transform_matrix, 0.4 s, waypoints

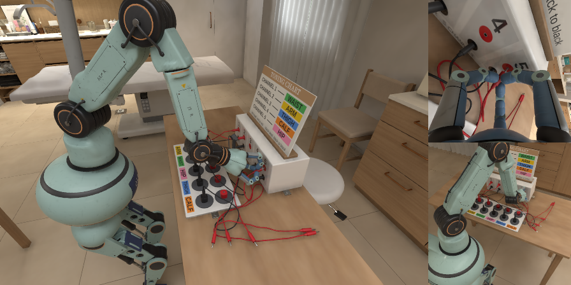R 511 -175 82, 82 1 -57, 27 -88 38, 8, tips 0 -10 133, 9 6 130, -12 8 132. Base. Camera 232 -704 612, 18 80 -57, 97 -24 -2
matrix: 0.498 0.270 0.824 0.511 0.469 -0.883 0.006 -0.175 0.730 0.384 -0.566 0.082; gripper: 0.008; thumb: 0.000 -0.010 0.133; index: 0.009 0.006 0.130; middle: -0.012 0.008 0.132
base: 0.000 0.000 0.000

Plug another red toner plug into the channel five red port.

matrix: 0.447 0.263 0.855 0.516 0.494 -0.869 0.008 -0.174 0.745 0.419 -0.519 0.092; gripper: 0.000; thumb: 0.000 -0.005 0.130; index: 0.008 0.005 0.129; middle: -0.007 0.004 0.129
